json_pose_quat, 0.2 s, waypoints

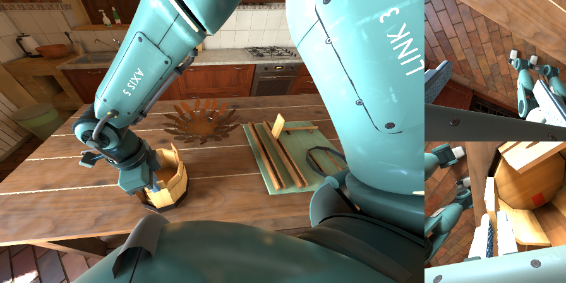R 334 46 159, -1 -10 -99, 100 -6 0, 8. L 341 430 379, 0 1 -100, 1 -100 -1, 110. Base. Head -21 45. Camera 105 -29 509, 66 -26 -70, -36 -93 0
{"right": {"position": [0.334, 0.046, 0.159], "rotation": [0.034, 0.728, 0.684, -0.039], "gripper": 0.008}, "left": {"position": [0.341, 0.430, 0.379], "rotation": [0.003, -1.000, -0.004, 0.000], "gripper": 0.110}, "base": [0.000, 0.000, 0.000], "head": [-0.367, 0.780]}

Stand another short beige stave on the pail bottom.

{"right": {"position": [0.334, 0.046, 0.135], "gripper": 0.000}, "left": {"position": [0.341, 0.429, 0.378], "rotation": [0.000, -1.000, 0.000, 0.000]}, "head": [-0.365, 0.780]}
